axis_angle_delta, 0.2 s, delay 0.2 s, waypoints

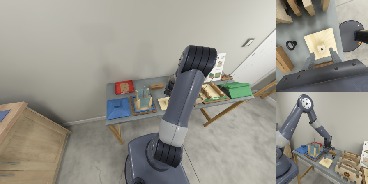R 431 -223 94, 0 0 -100, -100 2 0, 50. Base. Head -12 50. Camera 16 137 756, 63 -13 -77, -21 -98 0

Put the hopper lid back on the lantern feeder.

position: 0.1 0.1 -0.9; rotation: -0.98 -0.18 -0.03 0.6
base: 0.0 0.0 0.0
head: -0.1 -0.1
